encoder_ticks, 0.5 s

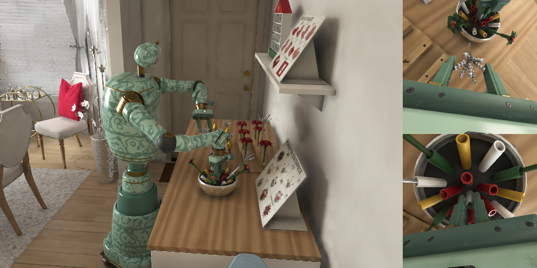R joints 68 42 -74 89 103 -104 -73, 506 -251 905, 0 0 -100, -50 -87 0, 15. L joints 89 32 -87 121 88 -67 56, 418 -22 1064, 23 -57 -79, -83 -53 14, 54. Torso joints 371. Base. Camera 546 -1755 1691, -8 93 -35, 100 9 2
2823,2529,1202,3056,3215,864,1212,15,3055,2416,1057,3424,3048,1289,2688,54,371,0,0,2048

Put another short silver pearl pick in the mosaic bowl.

2817,2532,1205,3059,3213,873,1206,0,2965,2349,1055,3362,2897,1358,2695,50,371,0,0,2048
